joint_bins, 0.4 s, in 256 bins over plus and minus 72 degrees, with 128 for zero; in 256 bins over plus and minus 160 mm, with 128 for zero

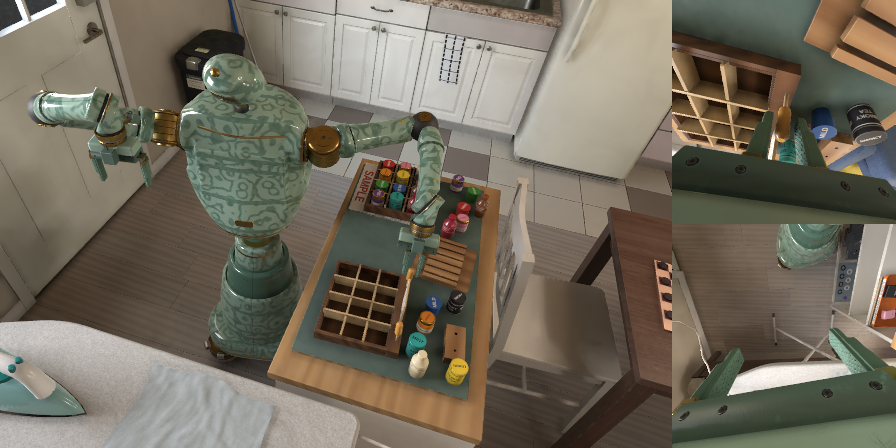R joints 135 56 -89 118 -107 139 -165, 331 -245 337, 0 0 -100, 0 100 0, 110. L joints 72 115 -79 117 114 -62 10, 324 542 105, 39 -6 -92, 13 99 0, 28. Torso joints 360. Base. Camera 1227 354 1149, -71 -3 -70, -11 99 6

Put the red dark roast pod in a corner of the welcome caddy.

128 128 128 128 128 128 128 255 130 136 138 124 145 109 123 122 128 128 128 128
